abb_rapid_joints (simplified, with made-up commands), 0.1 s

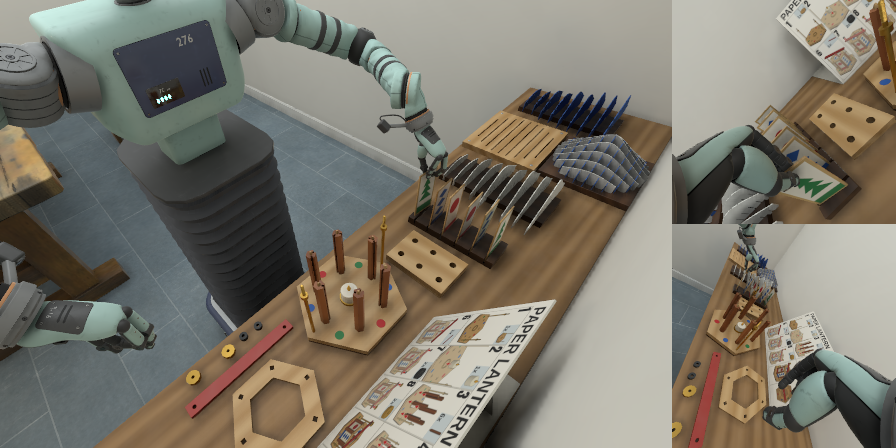R joints 68 91 -72 107 128 -51 -15, 460 -317 291, 0 0 -100, 64 77 0, 16, tips 13 20 104, 13 60 105, 5 36 62. L joints 16 63 -22 110 62 -73 59, 465 354 156, 0 0 -100, -100 -2 0, 0, tips 12 -32 105, 17 -42 105, 3 -45 104. Torso joints 329. Base. Camera 785 -234 689, -51 44 -74, 70 71 -7
T_ROB_R: MoveAbsJ [67.7,91.5,-71.6,106.6,127.6,-50.6,-15.4], v10, fine, tool0;
T_ROB_R: g_MoveTo 15.8;
T_ROB_R: Set_thumb [12.6,19.5,104.5];
T_ROB_R: Set_index [12.9,59.6,105.1];
T_ROB_R: Set_middle [5.4,36.2,61.9];
T_ROB_L: MoveAbsJ [16.4,62.6,-21.6,110.1,61.8,-73.4,58.9], v10, fine, tool0;
T_ROB_L: g_MoveTo 0.0;
T_ROB_L: Set_thumb [12.2,-31.8,104.6];
T_ROB_L: Set_index [17.1,-42.2,105.4];
T_ROB_L: Set_middle [3.3,-45.1,104.2];
Set_torso [329.2];
Set_base [0.0,0.0,0.0];

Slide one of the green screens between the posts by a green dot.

T_ROB_R: Set_thumb [12.5,18.8,104.5];
T_ROB_R: Set_index [12.8,59.6,105.5];
T_ROB_R: Set_middle [5.4,36.4,61.9];
T_ROB_L: MoveAbsJ [16.9,63.3,-21.3,110.7,63.0,-74.3,59.3], v80, fine, tool0;
T_ROB_L: Set_thumb [13.6,-41.5,101.4];
T_ROB_L: Set_index [16.9,-39.0,104.1];
T_ROB_L: Set_middle [3.4,-44.3,104.1];
